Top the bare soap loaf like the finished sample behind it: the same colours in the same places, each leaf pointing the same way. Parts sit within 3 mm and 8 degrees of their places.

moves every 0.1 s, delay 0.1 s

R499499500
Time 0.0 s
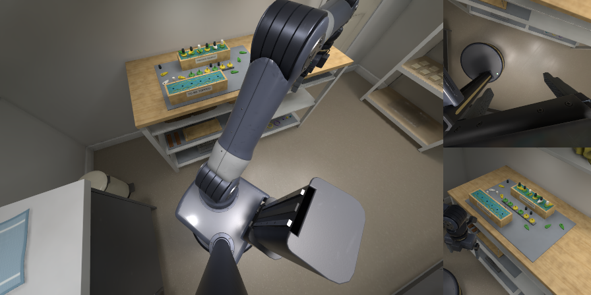C562 R575606381500600500557500582110e522537317

B502498496
B508491487
R499500500 B517482473
B525473460
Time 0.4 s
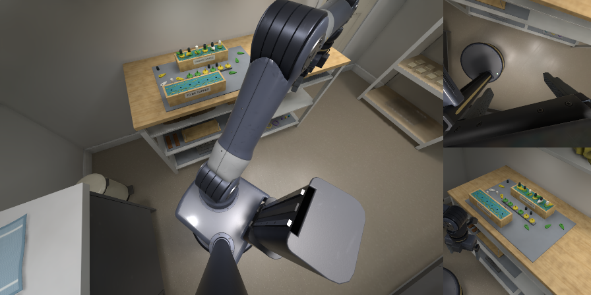C562 R575606381500600500557500582110e522537317

B531465449
B536459440
B540454433
B542452430
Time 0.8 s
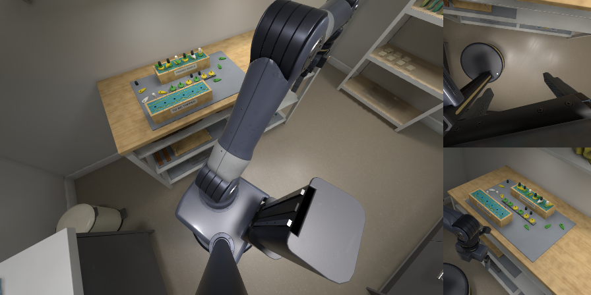C562 R575606381500600500557500582110e522536314

B543451427
B541452430
B539454433
B536459440
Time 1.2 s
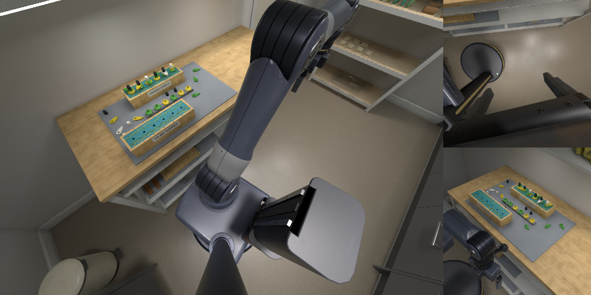C562 R575606381500600500557500582110e522537316

B531466448
B524473459
B517482472
B509491486
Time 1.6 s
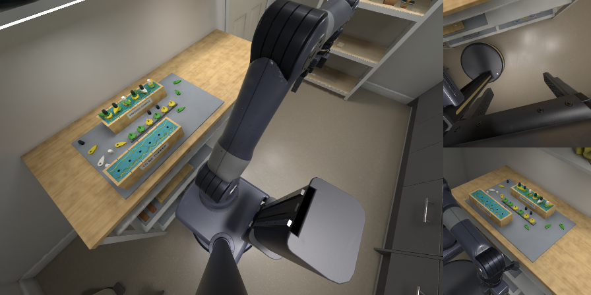C562 R575606381500600500557500582110e522537315

hold
hold
hold
hold
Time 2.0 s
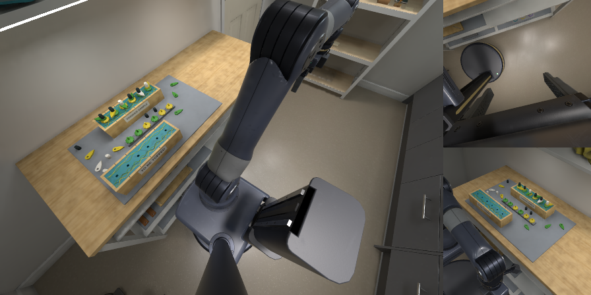C562 R575606381500600500557500582110e522537317

hold
hold
R488501499500500500460
R474503498500500500460
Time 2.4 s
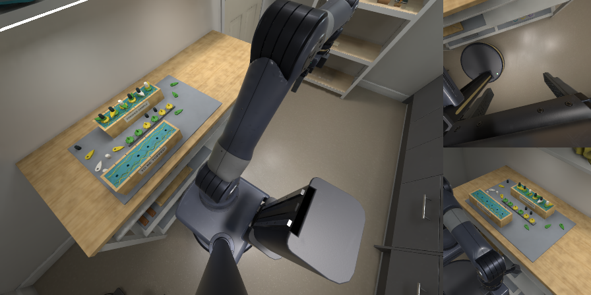C562 R575606381500600500557500582110e522537317

R458505496500500500460
R447507495500500500460
R440509495500500500460
R437510495500500500460
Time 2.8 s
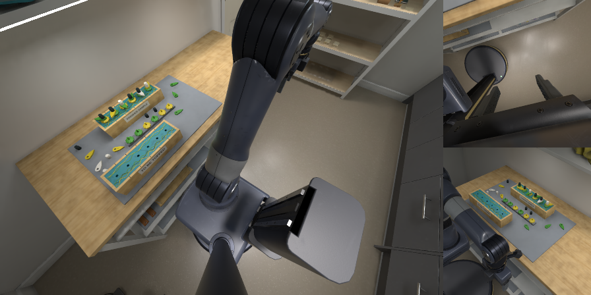C562 R556609379500600500557500582074e513532312

R437510495500500500460
R437510495500500501461
R436511495
R436511495
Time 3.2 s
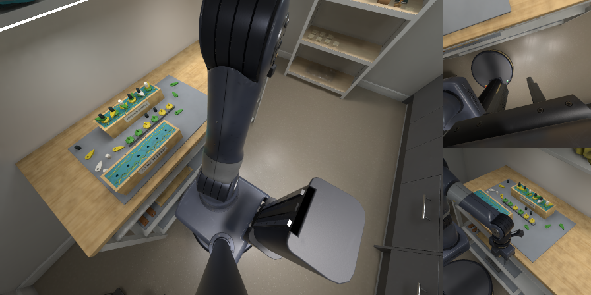C562 R529614377500600500557500582038e502527304

R436511495500501500500
R437511496
R437512496
R437512496
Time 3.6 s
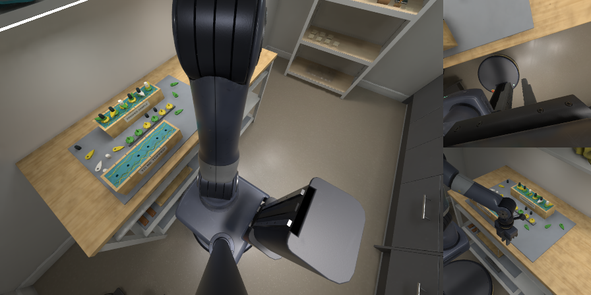C562 R501619375501600500557500582022e495526299

R436512495
R437512496
R436513496
R437513496
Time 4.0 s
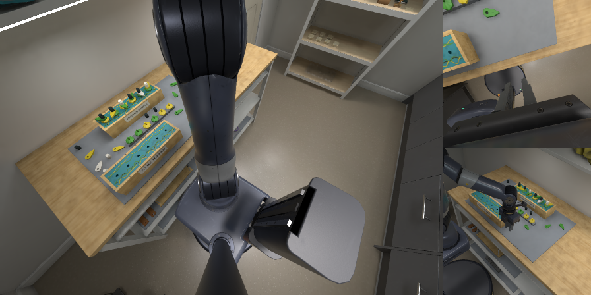C562 R474625373501600500557499582022e489526300

R437513496
R437513496
R437513496
R436514496
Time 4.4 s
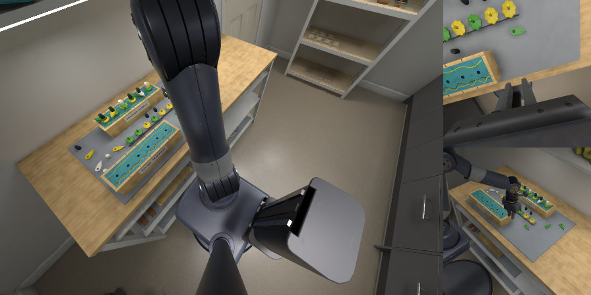C562 R447630371501600500557499582022e481528306

R436515496500501501500
R436515497
R438515497
R439517496
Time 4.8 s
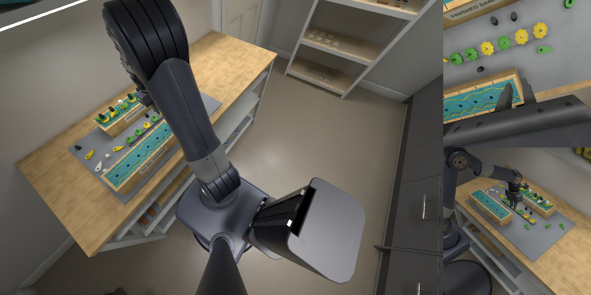C562 R417638368501600500558499581022e464535314

R445517497
R454516498
R467514498
R481511499
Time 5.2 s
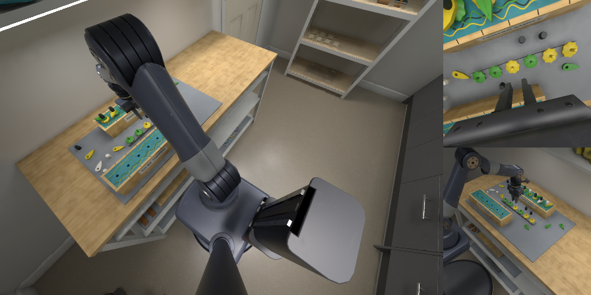C562 R398644367501600500558500581022e453542318

R492506500
hold
hold
hold
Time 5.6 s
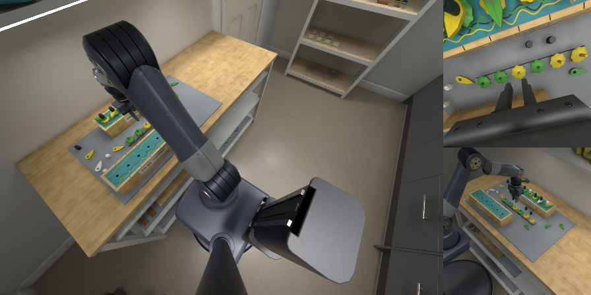C562 R395647366500600500558500581022e449545319

hold
R502499500
hold
R502499500
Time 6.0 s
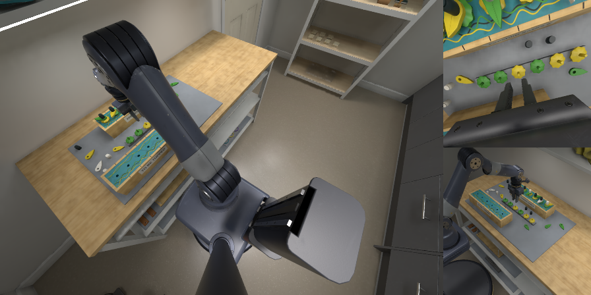C562 R395646366500600500558500581022e449544319

hold
hold
hold
hold
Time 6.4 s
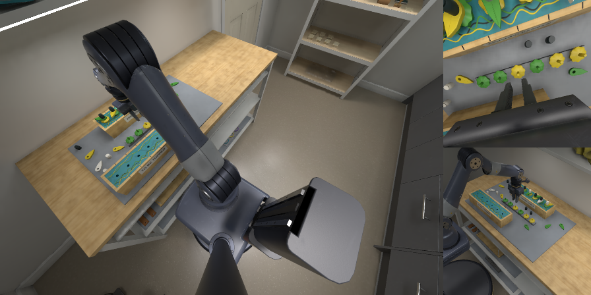C562 R395646367500600500558500581022e449544319

hold
hold
R501503502
R501508505500499500500
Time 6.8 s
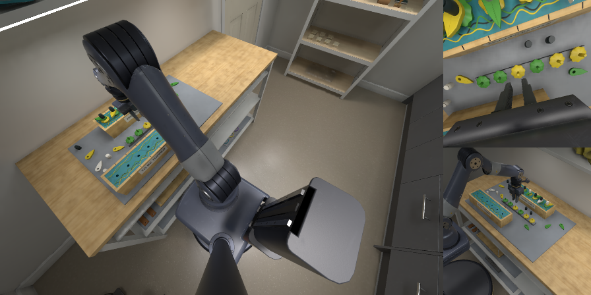C562 R395646367500600500558500581022e449544319

R501516504
R501523501
R501526499
R501525500
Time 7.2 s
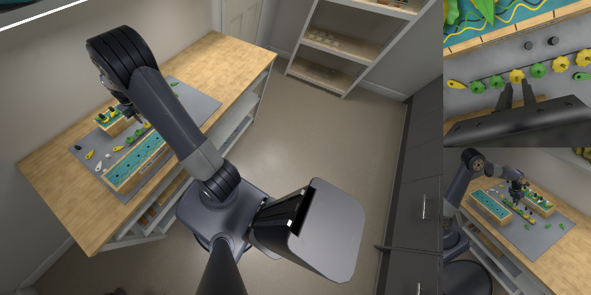C562 R395655368500600500557500582022e447547322

R501517500
R501508500500500500484
hold
hold
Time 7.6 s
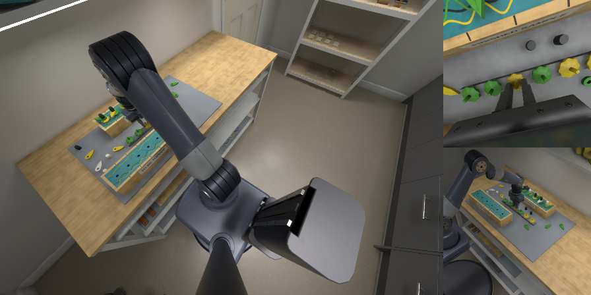C562 R395661368501600500557500582011e445551324

hold
hold
hold
R501498499
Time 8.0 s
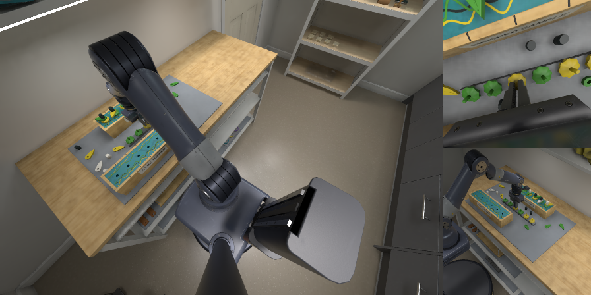C562 R395661368501600500557500582007e445551324

R501490499
R500480497
R499471486
R497467471
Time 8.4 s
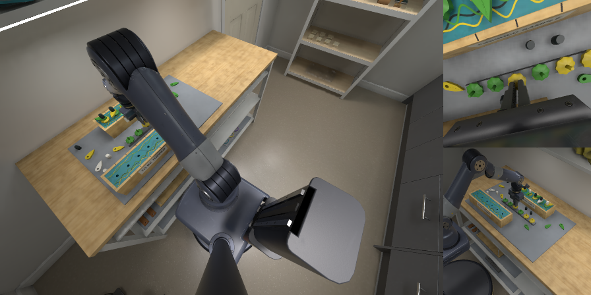C562 R395656367501600500557500582007e446549323

R496469457
R495475448
R495480444
R495483441
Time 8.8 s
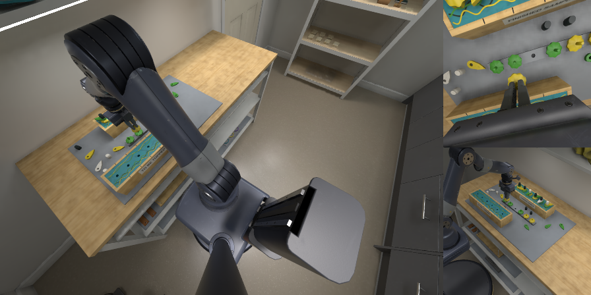C562 R393644348501600500557500582007e451540311

R495487441
R494489441
R494492441
R494494441500499500500
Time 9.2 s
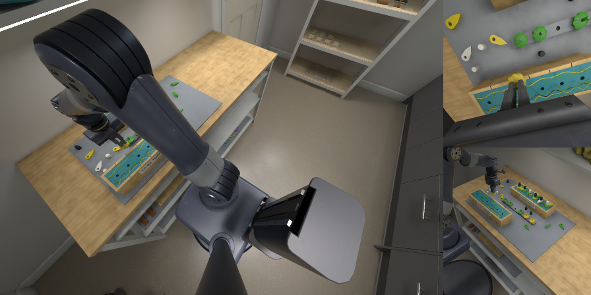C562 R390638319501600500557499582007e456533295

R494497444
R495501450
R497506462
R498510474
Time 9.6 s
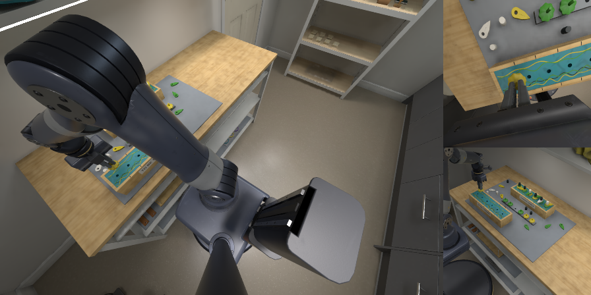C562 R388638299501600501557499582007e456532288

R499507488
R500502497
hold
hold
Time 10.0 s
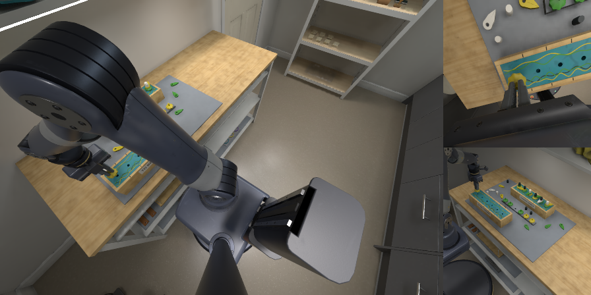C562 R387640295501600501557499582007e455532286

hold
hold
hold
R500500501
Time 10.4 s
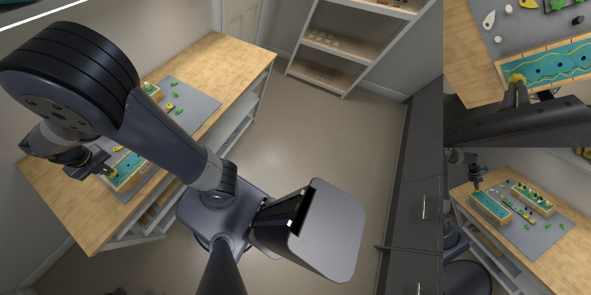C562 R387640295501600501557499582007e455532286

hold
hold
hold
hold
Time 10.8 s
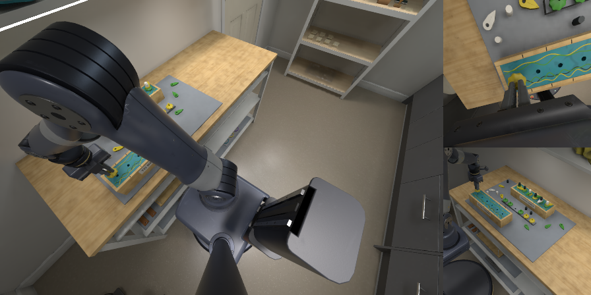C562 R387641295501600501557499582007e454532286

hold
hold
R502504500
R503509500
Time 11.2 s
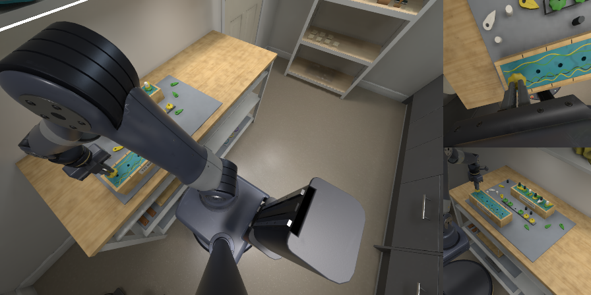C562 R387641295501600501557499582007e454532286

R503510500
R502509500
R501508500
R501508501
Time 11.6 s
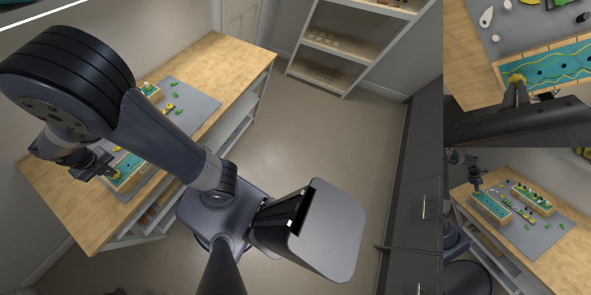C562 R388646295501600500557499582007e452533287

hold
R501501500
hold
hold
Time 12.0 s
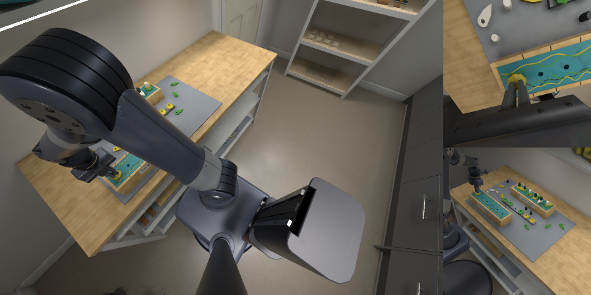C562 R388647295501600500557499582007e451534287

R501499501500500500511
hold
hold
hold
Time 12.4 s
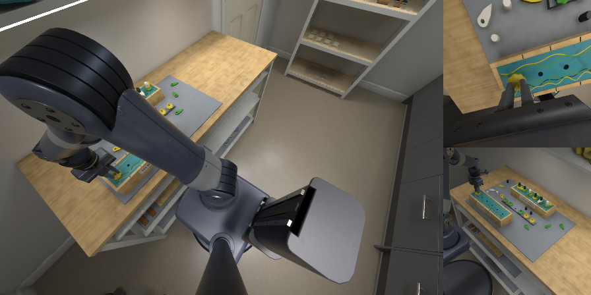C562 R388647295501600500557499582018e451534287

R501498500
R501490500
R500480502
R498470513
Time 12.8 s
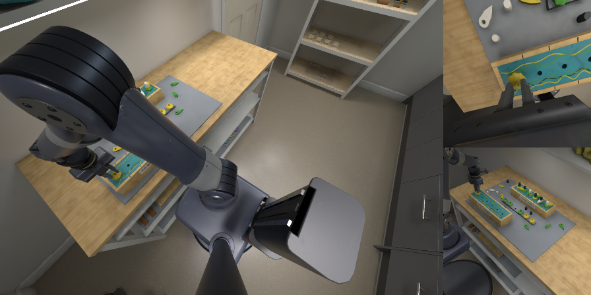C562 R388643295501600501557499582018e454533286

R497467527500500500504
R494478541
R492494551
R492508554500501500500
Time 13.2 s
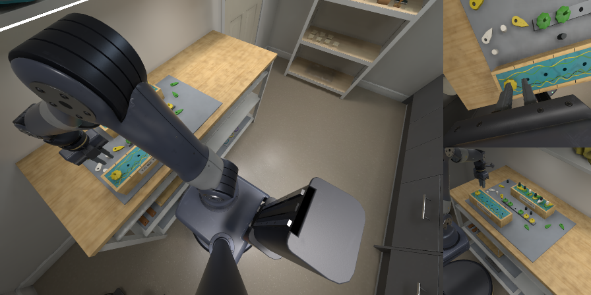C562 R385633308500600500557499582022e456532290

R492516553
R492521551
R493525549500500500500
R494528545
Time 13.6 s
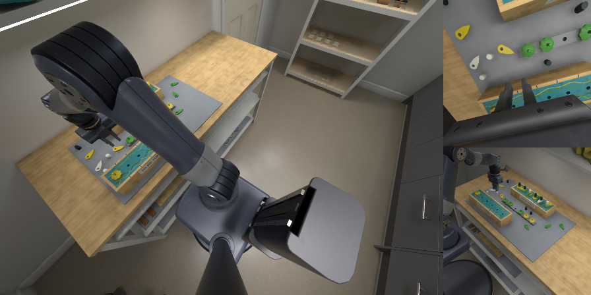C562 R381641330501600500557500582022e448538300

R495530539
R496525526
R498518514
R500509505
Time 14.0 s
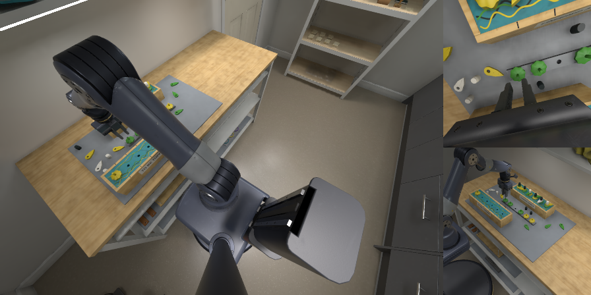C562 R379653345501600499557500582022e440546310

R501503501
hold
hold
hold
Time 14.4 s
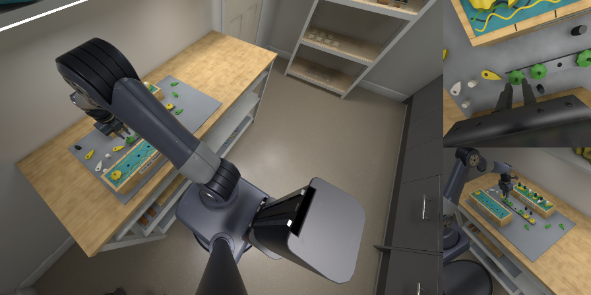C562 R379654346501600500557500582022e439548312

hold
R501499499
hold
R501499499
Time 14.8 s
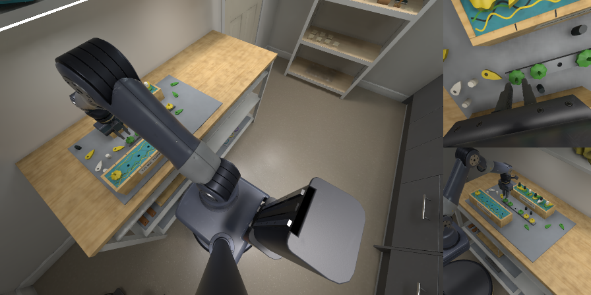C562 R379654345501600500557500582022e439548312

hold
hold
R502510500
R502520500
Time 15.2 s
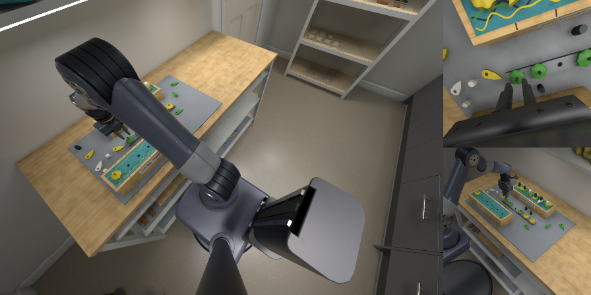C562 R379655345501600500557500582022e439548312

R501518500
R500508500
hold
hold
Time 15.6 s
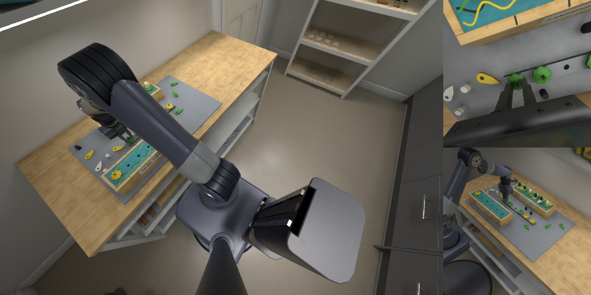C562 R379661345501600500557500582022e437551313

R501499500500500501484
hold
hold
hold
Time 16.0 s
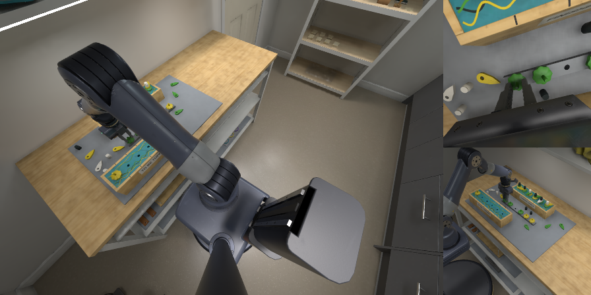C562 R379661345500600500557500582022e437550313

hold
hold
hold
hold
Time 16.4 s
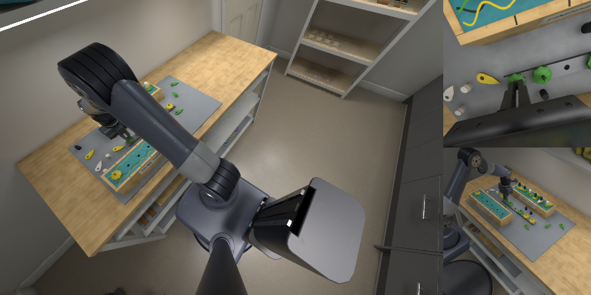C562 R379661345500600500557500582007e437550313

R501498500
R501490499
R502479498
R506468489
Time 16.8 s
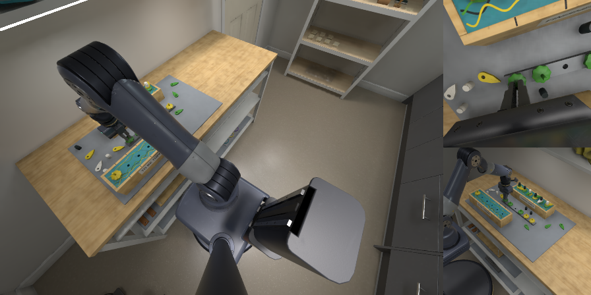C562 R379658345500600500557500582007e438550313

R510463479
R514465468
R517471461
R519477455
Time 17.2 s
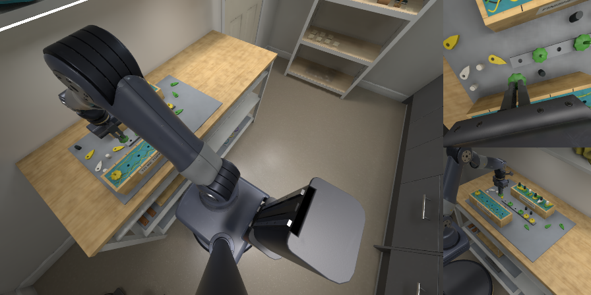C562 R384643332500600500557500582007e448538302

R521482453
R521489454
R520495455499499499500
R516503464
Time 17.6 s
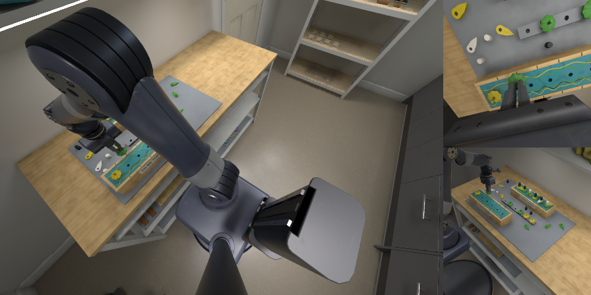C562 R393638313500600500557500582007e459531292

R511509476
R505508488
R502503496
hold
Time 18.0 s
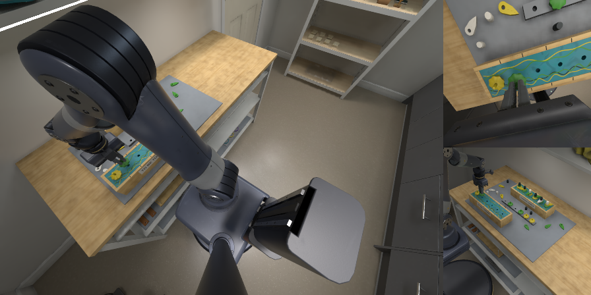C562 R396640306501600500557500582007e460530290

hold
hold
hold
R500500501
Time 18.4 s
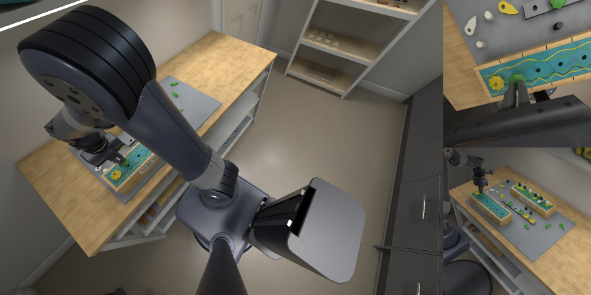C562 R396640306501600500557500582007e460530290

hold
hold
R501500501
hold
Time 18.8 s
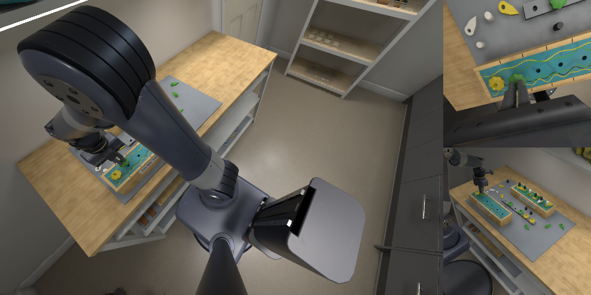C562 R395641306501600500557500582007e460530290

hold
R501499500
hold
hold
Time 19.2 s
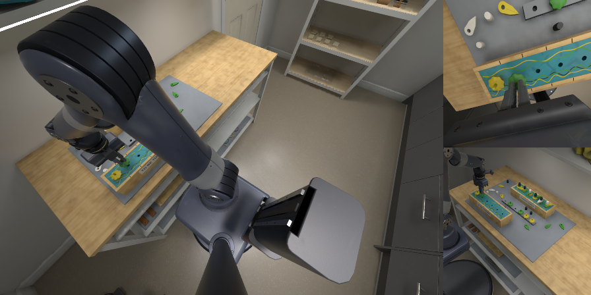C562 R395641306501600500557500582007e460530290

hold
R501504500
R501508500
R501510501
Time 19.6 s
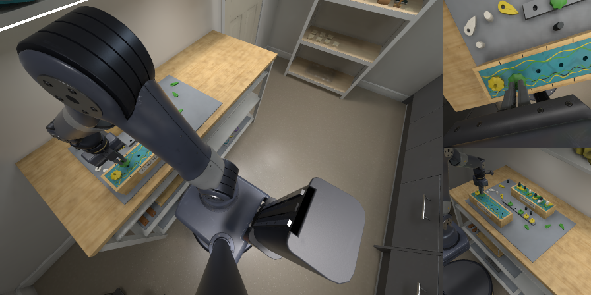C562 R396642306501600500557500582007e459531290

R501509501
R501509500
R501508500
hold
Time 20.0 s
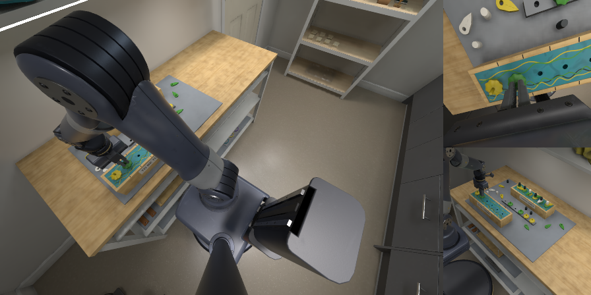C562 R396647306501600499557500582007e456532291

R501501500
hold
hold
R501500501500499500511
